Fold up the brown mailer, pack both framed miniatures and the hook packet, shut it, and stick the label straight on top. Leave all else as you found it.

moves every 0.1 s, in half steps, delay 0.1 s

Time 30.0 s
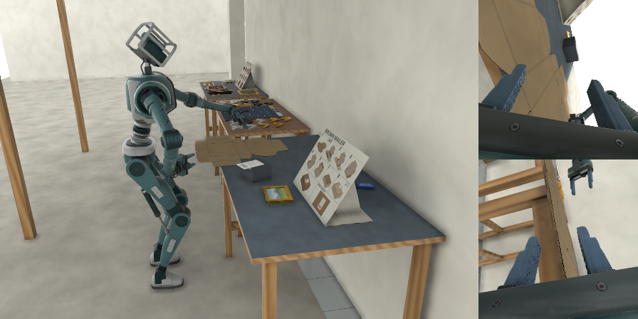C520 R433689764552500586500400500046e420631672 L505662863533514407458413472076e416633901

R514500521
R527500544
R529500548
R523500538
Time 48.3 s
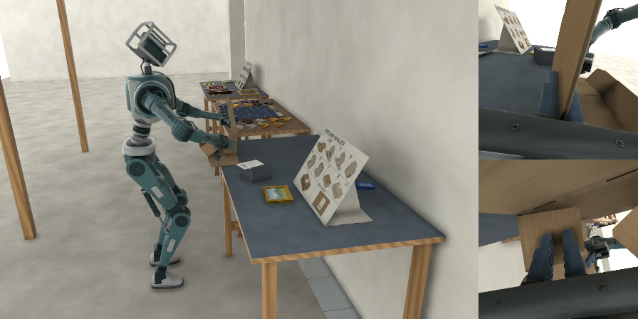C520 R482678777521547586403500524013e431622673 L485654836515487402402510484003e403648898

hold
hold
hold
R500490462505488497527
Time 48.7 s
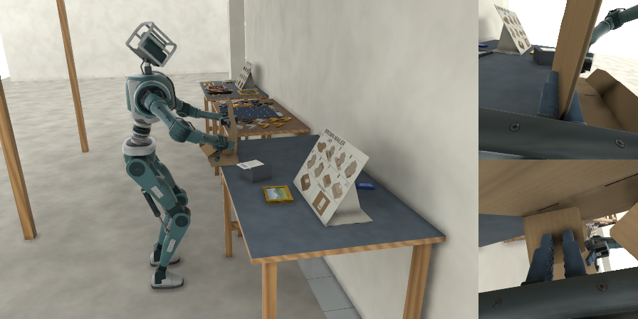C520 R482678776521547586403500523013e431622673 L485654835515487402402510484003e403648898

R501478424511476493500
R512464410515470491500
R527450430516468492500
R547440456516468492500
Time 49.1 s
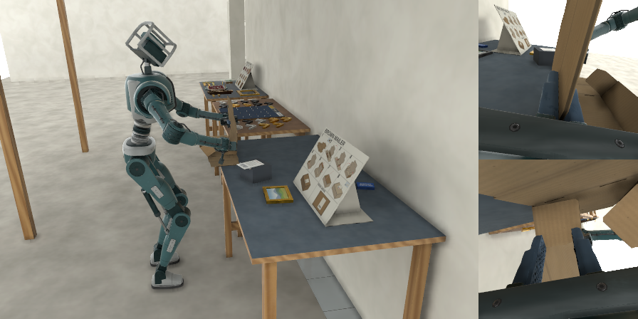C520 R484671761505538592400504504040e424622670 L485654836515487402402510484003e403648898

R559438483515468491500
R554450525516472492500
R539470564518480496500e552552566
R514492589518490499500e531568565
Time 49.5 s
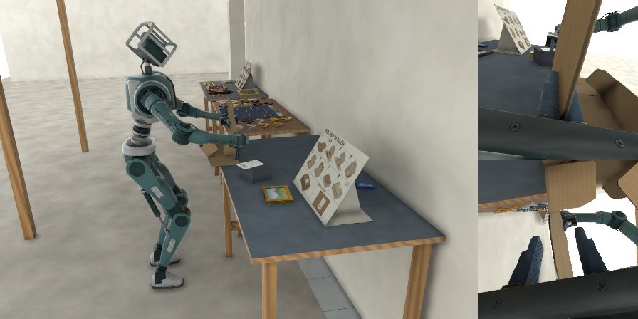C520 R494660764488527596402510485040e435628680 L485654836515486402402509484003e403648898

R496504596520498500500e513566555
R489506575519502502500e504548541
R491504554516502502500e498538532
R496502540513500503500e497536530
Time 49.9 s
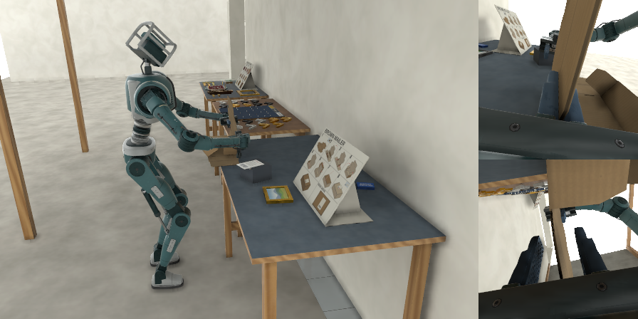C520 R493661779487515598402511485040e437638688 L485654836515486402402509484003e403648898

R496504538510500503500e498532529
R497502523
R498500509
hold
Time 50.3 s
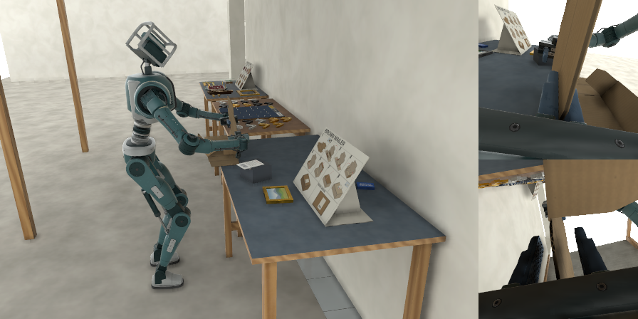C520 R493662786487509599402510486040e437644693 L485654836515486402402509484003e403648898

hold
R500502500501500498460
hold
R500500500500500500500
hold
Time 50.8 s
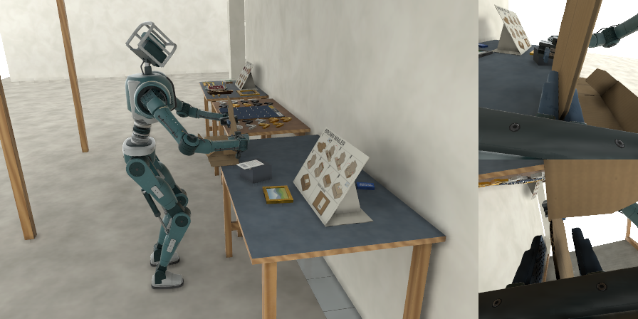C520 R493662786487509599402511486029e436644693 L485654836515486402402509484003e403648898

hold
hold
hold
hold
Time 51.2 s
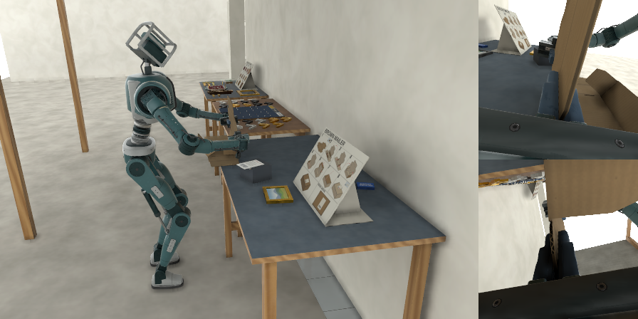C520 R493662786487509599402511486002e436644693 L485654836515486402402510484003e403648898

hold
hold
L500500500498500499510
hold
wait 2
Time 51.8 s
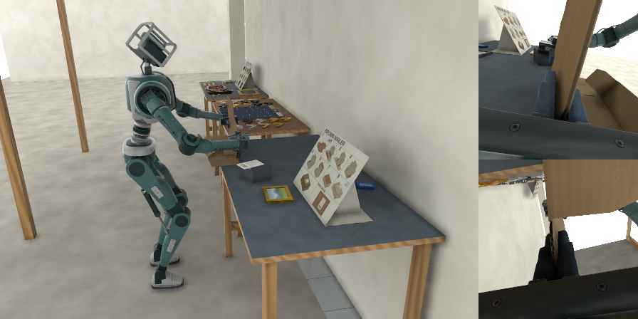C520 R493662786487508599402510486002e436644693 L485654836515486402402510484013e403648897

L498502519507500501500
L492506552519500502500e493466535
L490506578528500504500
L489506585529500505500
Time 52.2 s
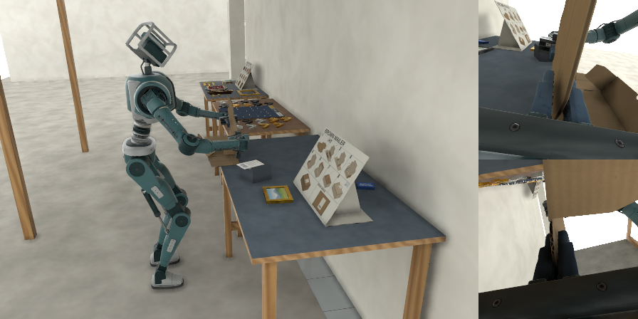C520 R493662786487508599402510486002e436644693 L484655840515492401402510485013e402645901

L498518580528496509500
L518540568528486517500
L534562544530478521500
L538576517532476520500
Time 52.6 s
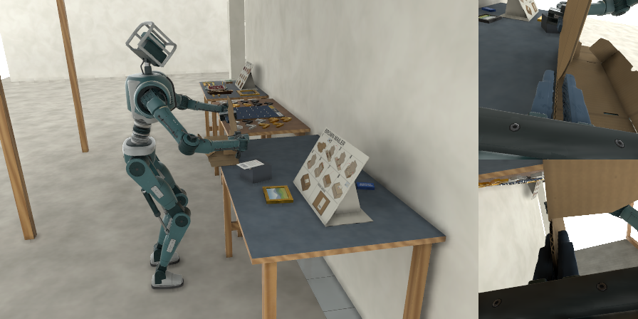C520 R493662786487508599402510486002e436644693 L485661858521517404402505480013e400637908

L535580491536480518500
L528580471539484515500
L499558469531488509500
L455524480515494504500
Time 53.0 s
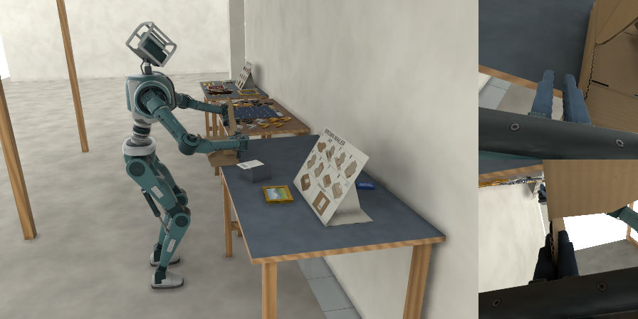C520 R493662786487508599402510486002e436644693 L492677855529543415406500467013e402636908

L426500488
L425492479500496500500
L437492461500494500500
L450494441500494500500
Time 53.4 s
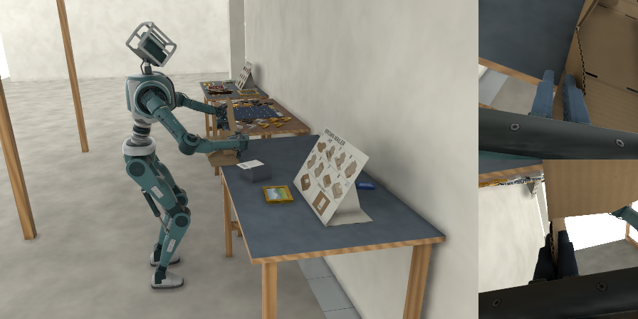C520 R492662786486508599402510485002e437644694 L480678852532547418407500464012e391633914

L470496428500494500500e492492507
L491498424499494502500
L511498430497494500500
L523500442498494499500
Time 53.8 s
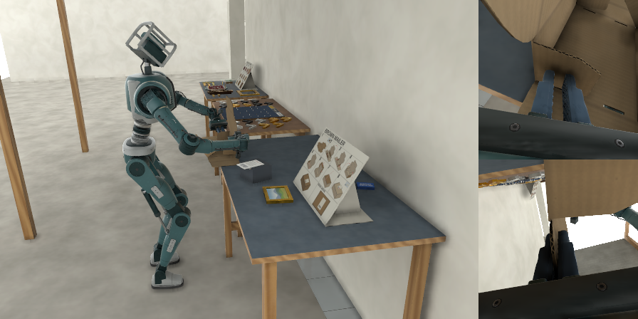C520 R492662786485508599402510485002e437644694 L473678839536548420409500459012e388632915

L532502456500494500500
L536502467500494500500
L532502479500494500500
L516502492500494500500
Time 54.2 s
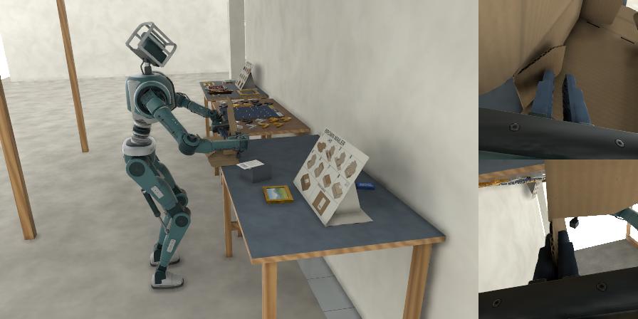C520 R493662785487508599402510486002e436644693 L480678828540547421411500455012e397635911

L493500505501494498500
L470498522501494498500
L460498542500494500500
L463496557500494500500
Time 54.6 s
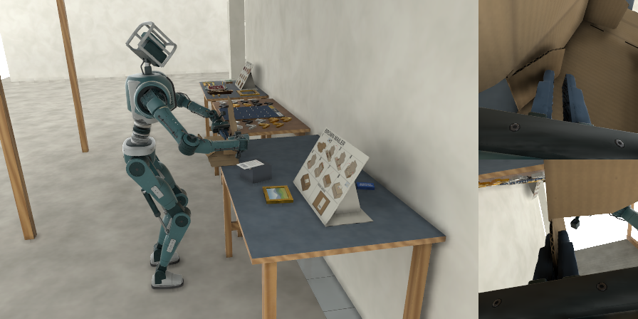C520 R493662786487509599401510486002e436644693 L478678829543547423413500451012e394634913

L464500569500498500500
L457504578500508500500
L447504581500516500500
L438502579500518500500
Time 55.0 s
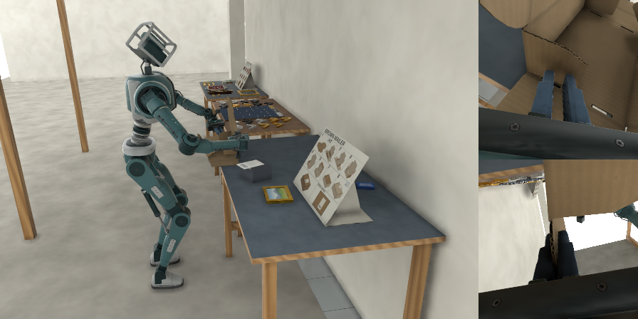C520 R493662786487509599402510486002e437644693 L469678843543547423413500451013e382629918

L448500561499514502500
L473500527
hold
L501502498500502500500
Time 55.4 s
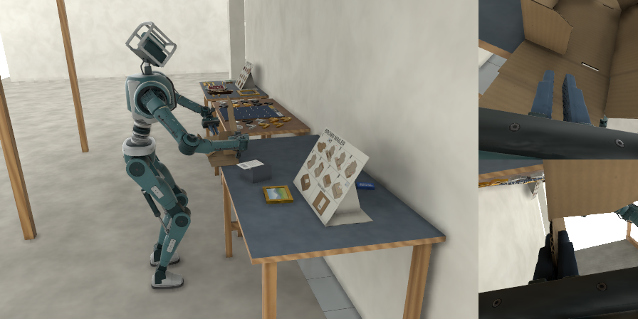C520 R493662786487508599402510486002e437644693 L460678856536547419409500459013e374623921

hold
L500500500
L478500508500504500500
L442500526500510500500
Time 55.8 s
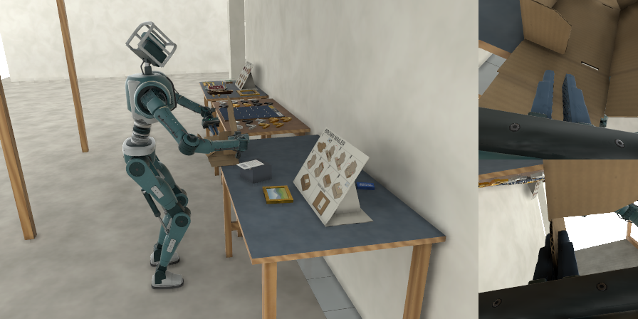C520 R493662786487508599402510486002e436644693 L460678856535547419408500460013e374624921

L411502529500516500500
L399502515500518500500
L401506491499520502500
L409514470499520502500
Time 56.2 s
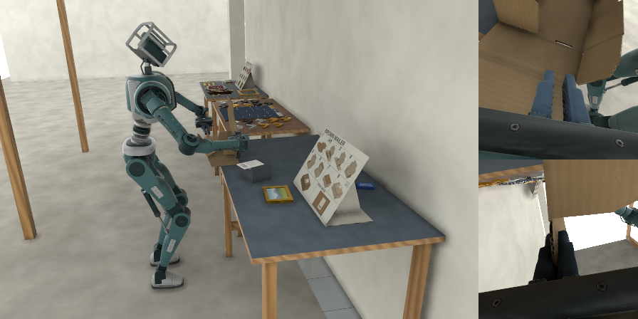C520 R493662786487508599402510486002e436644693 L444679860527547416405500469013e366614923

L431524446498520499500
L465534424498520499500
L506518437500516500500
L547484479
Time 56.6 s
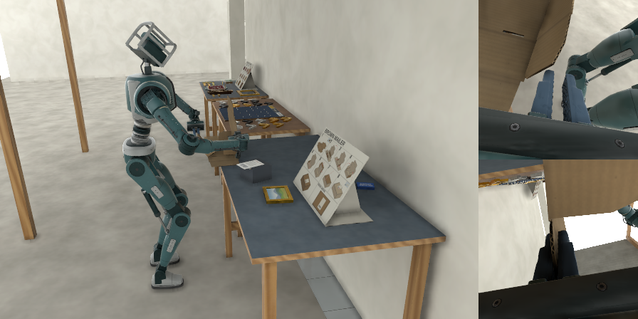C520 R493662786487508599402510486002e436644693 L429684847514546412401500485013e366618922

L570460504e535516497
L577458499
L571466477
L563474452
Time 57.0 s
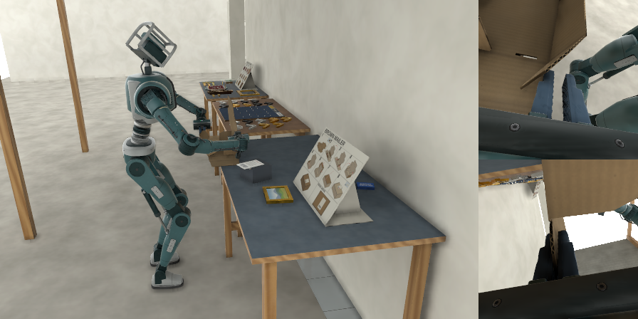C520 R493662786487508599401510487002e436644693 L441678846512547413401500486012e372621922

L545482439
L525492436
L502502436
L487510439
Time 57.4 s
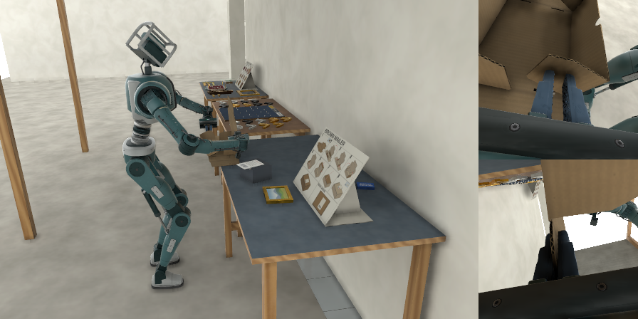C520 R493662786487509599402510486002e436644693 L451674835512547412401500487013e381629918

L478516447
L475522457
L478518473
L488510486
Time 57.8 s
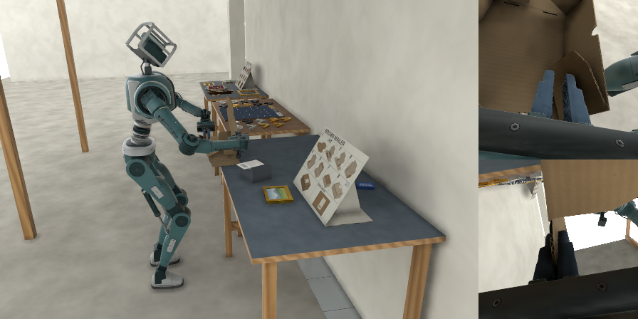C520 R493662786486508599402510485002e437644693 L446678823512547412401500486012e382634916

L504496508
L521480532
L528474552
L519478563
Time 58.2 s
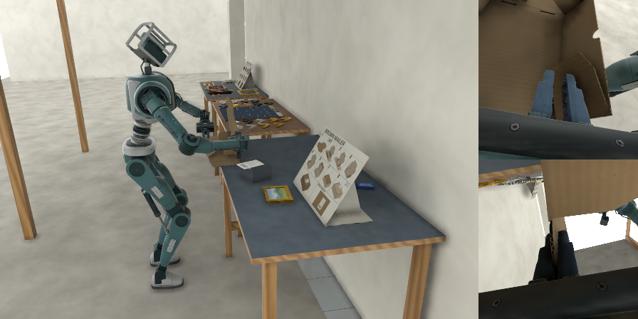C520 R493662786486508599402510485002e437644693 L447676825512547412401500486012e382633916

L510484569496500499500
L509484576487500500500
L510470569478500498500
L510444549475500496500
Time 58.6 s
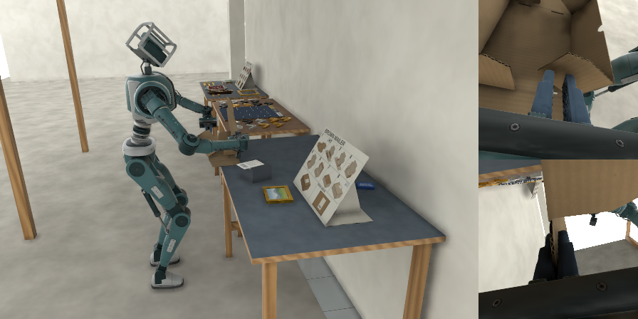C520 R493662786486508599402510485002e437644693 L451672839512543411401500486013e378628919

L513436510474500495500
L514448465472500496500
L513472431472500496500e519536482
L511492417475500496500
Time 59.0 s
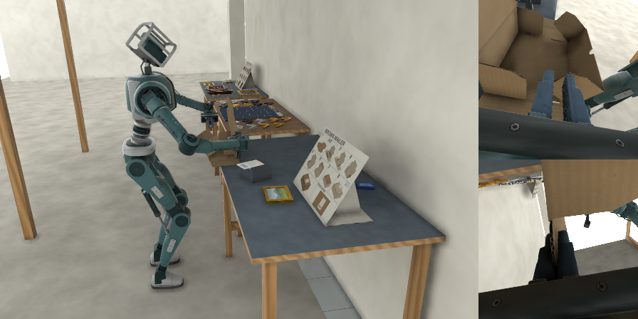C520 R493662786486508599402510486002e437644693 L453661842513525404401500486013e377628919

L509502433482500496500
L503504467
L502500491497498500500
L500500500
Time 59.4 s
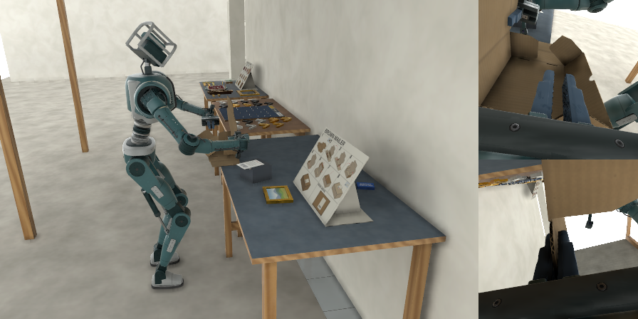C520 R493662786486508599402510486002e437644693 L455660830514513402401500486013e381636914

L500500500500500500500
L500502500500500500540
L497504498500498500540
L497508498500496500540
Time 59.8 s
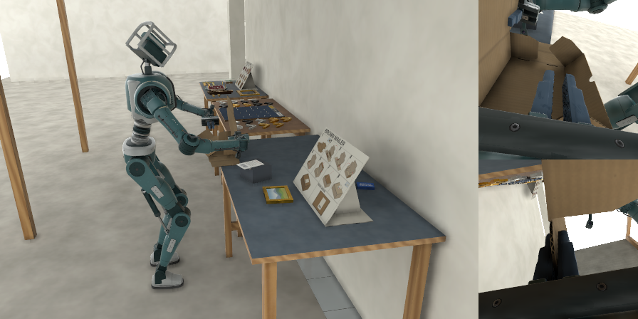C520 R493662786486508599402510486002e437644693 L455660829514512402401500486019e380636914

L498510499500498500540
L500514500500500500540
L500516500500500500540
L500516500500500500532
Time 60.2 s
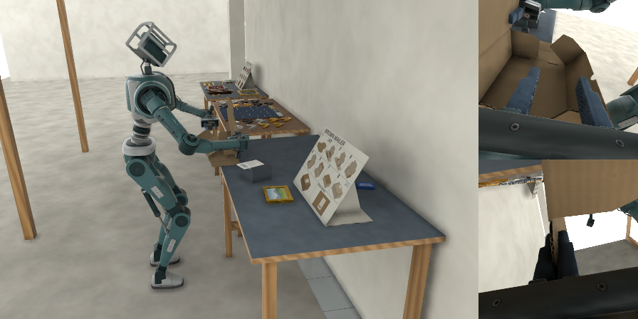C520 R493662786486508599402510486002e437644693 L455663829516512402401500484055e380638914

L500516500
L506516499
L513514500
L520516500
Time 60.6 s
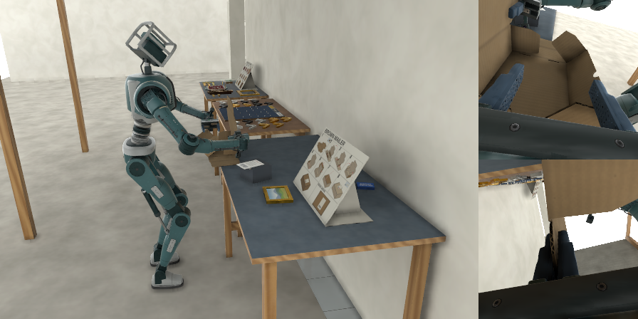C520 R493661786486508599402510486002e437644693 L455665829515511402401500484082e380639913

L523516503
L524518501
L524518501
L520520500
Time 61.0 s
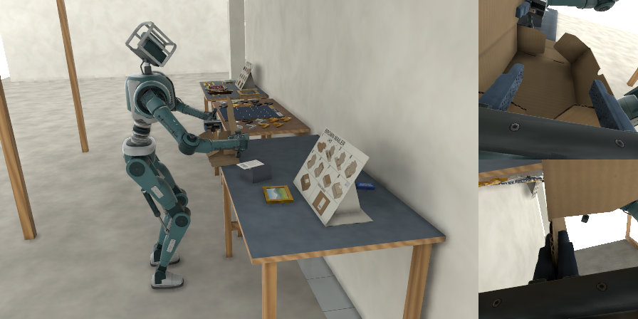C520 R493661786486508599402511486002e437644693 L460665829515511402401499485082e384641911

L517520501
L514524498
L511526499
L507528495
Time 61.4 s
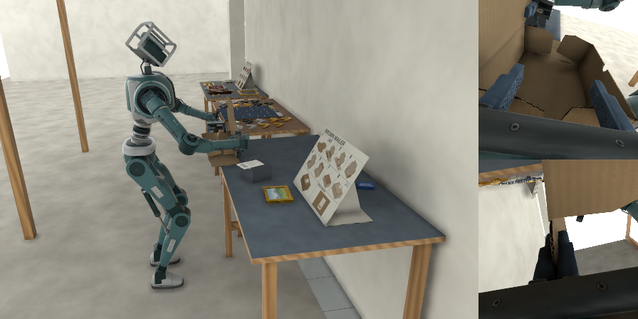C520 R493661786486508599402511486002e437644694 L465667829515511402401499484081e388643908

L501528488
L497528488
L493526492
hold
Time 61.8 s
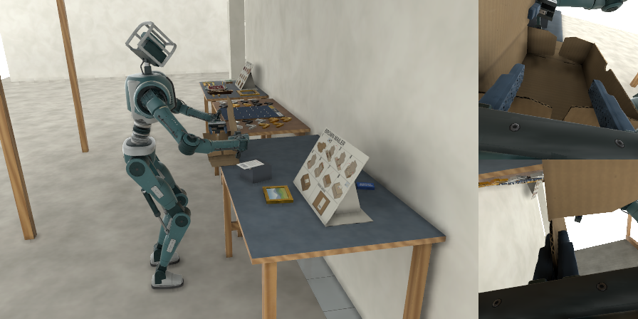C520 R493662786487508599402510486002e437644693 L466668828516510402401499484080e389644907

hold
R502502501500500500540
R502502501500500500540
R500500503500500500540
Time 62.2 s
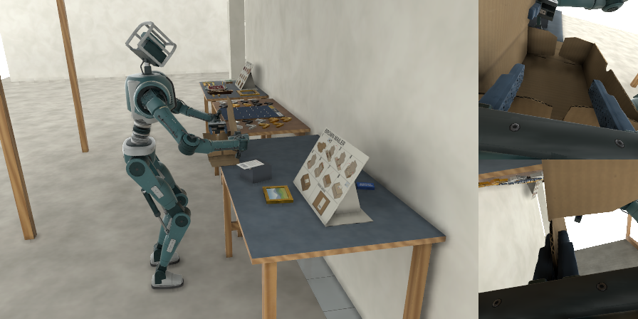C520 R493662785487509599402510486006e437644693 L466668827516510402401499484080e389644907

R502500501500500500540
hold
hold
hold
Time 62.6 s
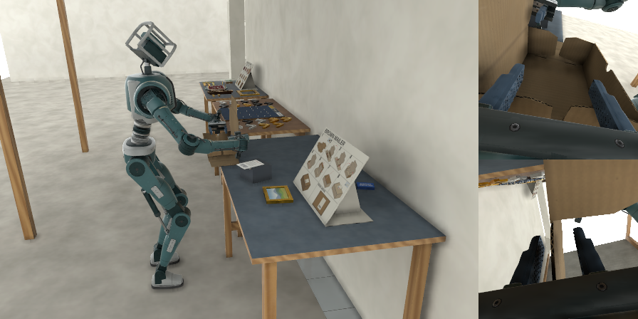C520 R492662786486508599402510486046e437644694 L466668827516511402401500484080e389644907

hold
R502498497498500499500
R505498471491500498500
R509496443484500498500
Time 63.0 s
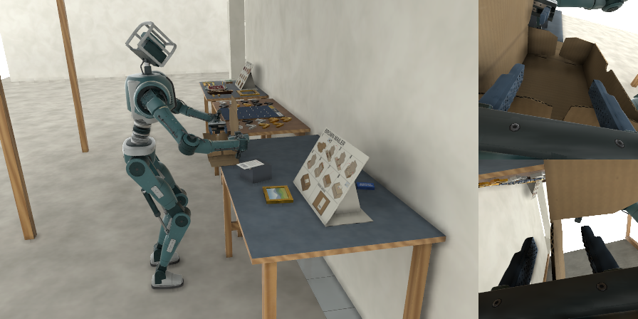C520 R493662785486509599402511485055e436643692 L466668827516510402401500484080e389644907

R513494429481500498500
R512494426482500496500
R511496427482500496500
R508496428481500492500
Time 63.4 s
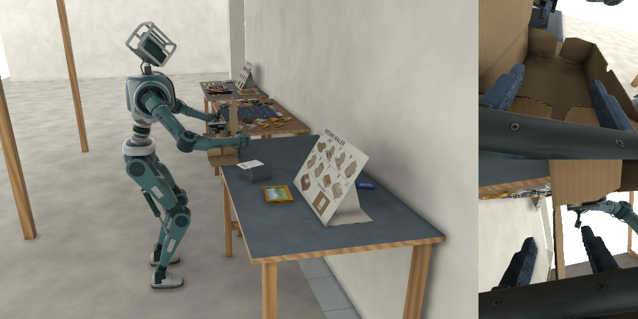C520 R494661772487521597402511485055e435637686 L466668827516511402401500484081e389644907

R491494424484502472500
R470494421488502450500
R459494420490502439500e419444422
R458494421491502437500e415430426
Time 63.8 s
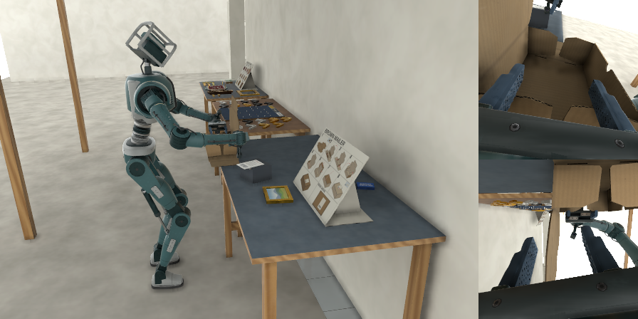C520 R492659755494534594405528484055e427630674 L466668827516510402401500484081e389644907

R457506428491502437500
R455516437491502440500
R468518460493502457500
R482516481497500475500
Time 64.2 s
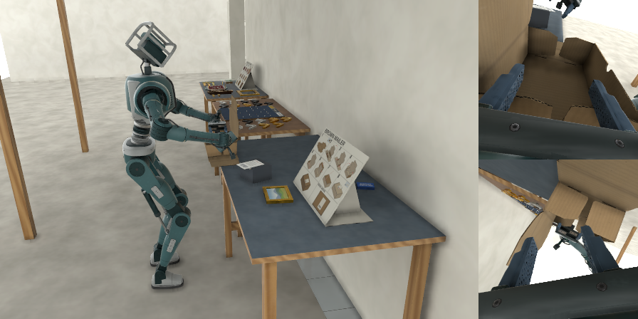C520 R481661738516540590430569481055e408611660 L466668827516511402401500484081e389644907

R489516491500500484500
R489514491498500486500
R489514491498500486500
R489514491498500486500e488490496
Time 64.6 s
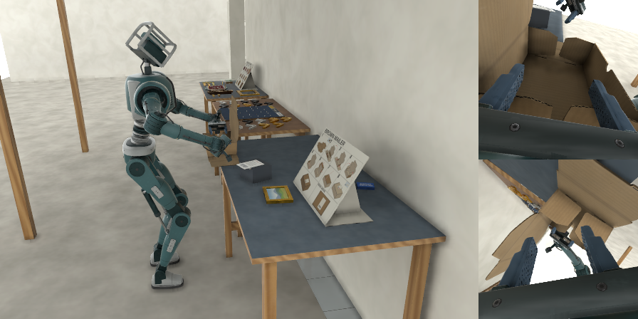C520 R479664736521540589439577480055e407607659 L466668827516511402401500484081e389644907

R489516491498502486500e485496496
R488514493498500486500e480508497
R489514491497500485500e472514496
R484520485495502481500e467516497
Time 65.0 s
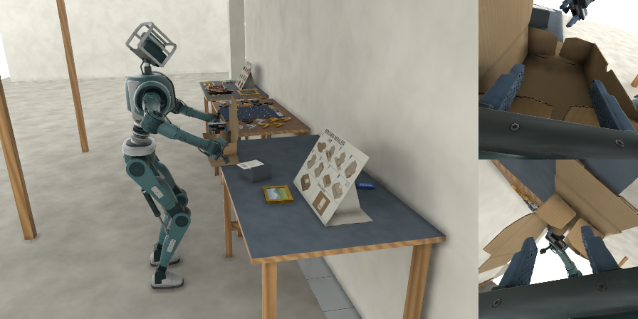C520 R476666734525538589447582479055e404607659 L466668827516511402401500484081e389644907

R478526483497502475500e454526497
R476528482497502472500e438548502
R478528480495502471500e430560509
R471536475494502462500e407578521
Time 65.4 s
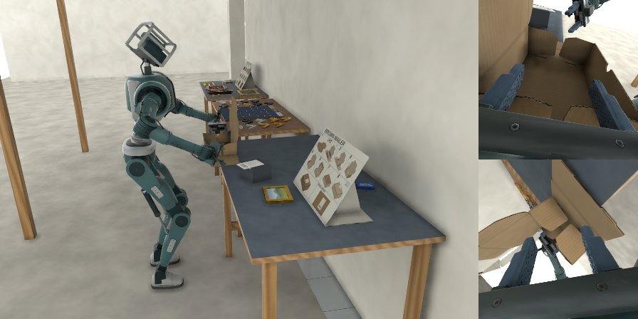C520 R472672730533536587464590477055e390617659 L466668827516511402401500484081e389644907

R459550468492502448500e378610549
R459566468493504447500e381628577
R469582481500504457500
R489592501511502473500
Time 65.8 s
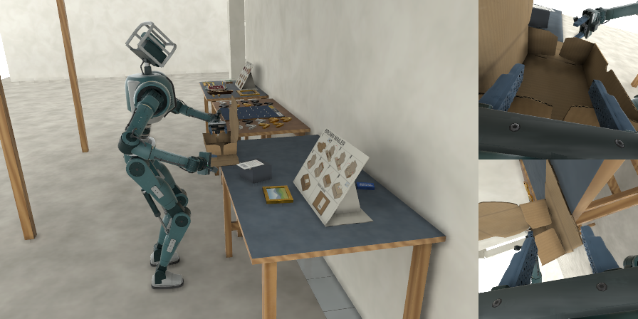C520 R464682724545528585493596472055e372635669 L466668827516511402401500484081e389644907

R505598516517502491500
R516572535516500500500
R516534551
R516506558
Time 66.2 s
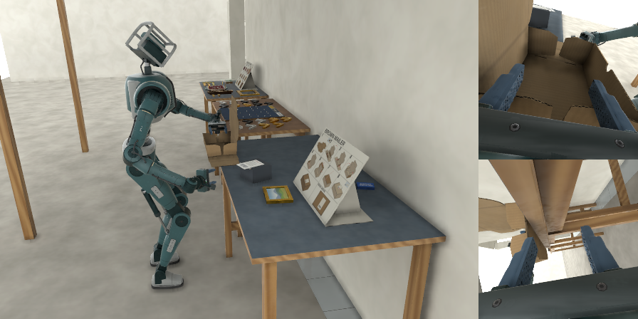C520 R464701729548513587504598483055e373655685 L466668827516511402401500484081e389644907

R513498561
R510480546e501496496
R504450524497500500500
R500430510494500501500
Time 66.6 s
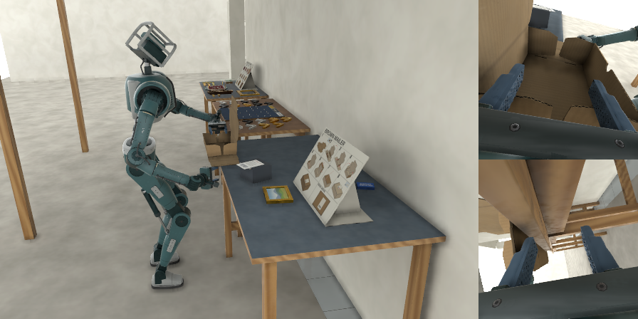C520 R467698739548514586504598482055e373654684 L466668827516511402401500484081e389644907

R500426513492500501500
R501428521488498499500
R502432530486494499500
R503438538483494499500e535444449
